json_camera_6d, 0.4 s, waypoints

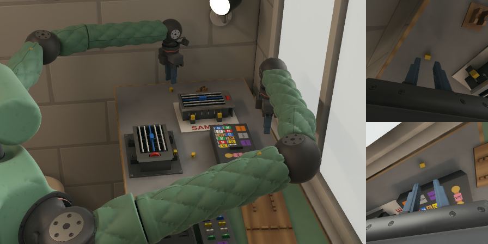R 279 18 1883, -1 84 54, -9 53 -84, 28. L -48 -172 2265, -1 85 53, 57 44 -69, 28. Base. Camera 1127, 1 -84 -54
{"right": {"position": [0.279, 0.018, 1.883], "rotation": [0.996, 0.058, -0.069, -0.090, 0.533, -0.841], "gripper": 0.028}, "left": {"position": [-0.048, -0.172, 2.265], "rotation": [0.822, -0.298, 0.485, 0.569, 0.441, -0.694], "gripper": 0.028}, "base": [0.000, 0.000, 0.000]}

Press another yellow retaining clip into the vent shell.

{"right": {"position": [0.305, 0.051, 1.910], "rotation": [0.994, 0.061, -0.088, -0.107, 0.532, -0.840], "gripper": 0.028}, "left": {"position": [-0.049, -0.172, 2.265], "rotation": [0.822, -0.298, 0.485, 0.569, 0.441, -0.694], "gripper": 0.028}, "base": [0.000, 0.000, 0.000]}
